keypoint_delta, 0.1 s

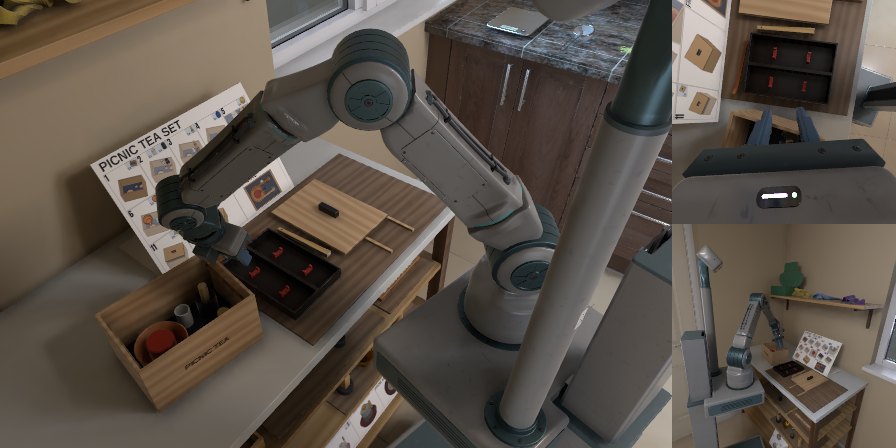R -213 723 700, 18 91 37, 90 0 -43, 35. Base. Camera 892, -2 68 73, 100 3 0

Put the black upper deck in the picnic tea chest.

R518502504488496504486496523 B500500500
